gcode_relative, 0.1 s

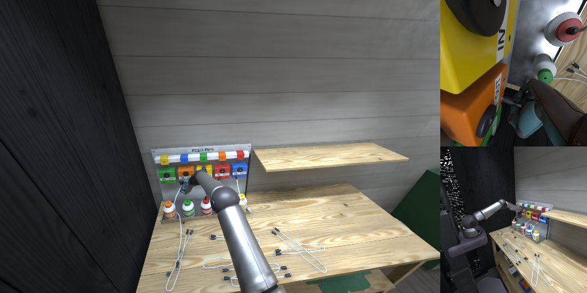R 812 318 240, 47 87 -15, -1 -17 -99, 0, tips 18 41 102, 19 53 105, 7 45 63, -10 43 56, -22 42 51. Base. Camera 31 144 929, 87 -12 -47, -13 -99 0

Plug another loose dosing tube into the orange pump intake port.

G91 G1 X1.3 Y-0.2 Z0.8
